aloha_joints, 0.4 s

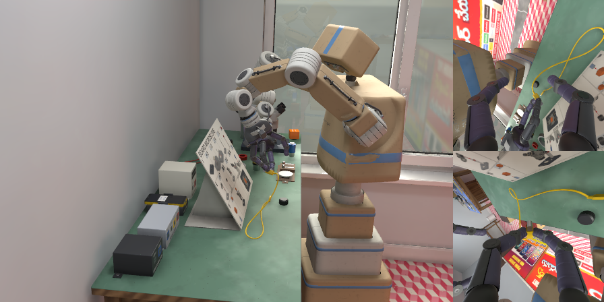R joints 116 3 -119 105 -11 7 -44, 325 129 152, -6 73 -68, -47 -62 -63, 5, tips 0 -9 144, 0 13 145. L joints 139 11 -141 89 -72 75 -20, 316 229 226, -52 -5 -85, 82 25 -52, 68, tips 0 42 146, 0 -43 147. Torso joints 400. Base. Camera 480 1769 785, 0 -95 -33, -100 0 1
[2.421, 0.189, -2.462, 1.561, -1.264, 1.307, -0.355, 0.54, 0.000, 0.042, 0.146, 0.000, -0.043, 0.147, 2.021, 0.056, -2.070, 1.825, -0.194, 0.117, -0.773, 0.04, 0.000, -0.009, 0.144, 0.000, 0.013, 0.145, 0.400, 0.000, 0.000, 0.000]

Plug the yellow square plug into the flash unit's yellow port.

[2.361, 0.368, -2.466, 1.448, -1.252, 1.433, -0.032, 0.32, 0.000, 0.026, 0.144, 0.000, -0.020, 0.143, 2.019, 0.011, -2.029, 1.695, -0.125, 0.291, -0.918, 0.00, 0.000, 0.022, 0.123, 0.000, -0.033, 0.110, 0.400, 0.000, 0.000, 0.000]
